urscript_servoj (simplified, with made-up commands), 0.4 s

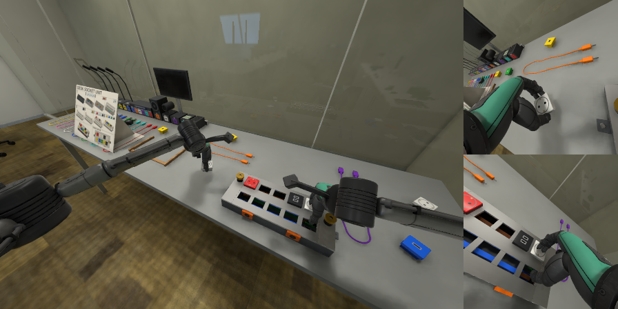R joints 80 65 -85 136 38 -90 96, 436 -198 873, 3 1 -100, 92 -39 2, 53, tips 15 15 124, 24 83 126, 7 82 128, -10 40 66, -22 39 59. L joints 75 40 -69 95 40 -78 63, 612 158 877, 0 0 -100, -98 -18 0, 39, tips 16 -21 124, 24 -75 126, 6 -75 125, -10 -44 55, -22 -43 50. Torso joints 218. Base. Head 5 29. Camera 159 9 1281, 79 8 -61, 9 -100 -1
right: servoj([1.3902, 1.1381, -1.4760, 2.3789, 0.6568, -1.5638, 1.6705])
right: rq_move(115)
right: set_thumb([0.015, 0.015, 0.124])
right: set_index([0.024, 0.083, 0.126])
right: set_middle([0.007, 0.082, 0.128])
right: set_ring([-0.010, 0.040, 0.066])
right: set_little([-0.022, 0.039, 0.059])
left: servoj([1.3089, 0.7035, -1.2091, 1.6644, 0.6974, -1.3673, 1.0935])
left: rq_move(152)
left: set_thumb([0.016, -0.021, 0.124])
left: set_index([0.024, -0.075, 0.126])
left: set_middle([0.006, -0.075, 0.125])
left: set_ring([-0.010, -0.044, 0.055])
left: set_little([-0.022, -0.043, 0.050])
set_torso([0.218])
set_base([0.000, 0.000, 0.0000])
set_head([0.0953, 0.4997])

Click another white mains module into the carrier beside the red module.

right: servoj([1.4531, 1.4320, -1.3946, 2.3370, 0.8705, -1.2739, 1.2415])
right: rq_move(105)
right: set_thumb([0.015, 0.012, 0.124])
right: set_index([0.024, 0.082, 0.126])
right: set_middle([0.007, 0.082, 0.125])
right: set_little([-0.021, 0.039, 0.059])
left: servoj([1.3850, 0.5677, -1.2436, 1.7475, 0.7460, -1.4321, 1.0432])
left: rq_move(188)
left: set_thumb([0.017, -0.038, 0.121])
left: set_index([0.023, -0.065, 0.124])
left: set_middle([0.006, -0.066, 0.123])
left: set_ring([-0.010, -0.044, 0.054])
left: set_little([-0.022, -0.042, 0.050])
set_base([0.000, 0.000, -0.0001])
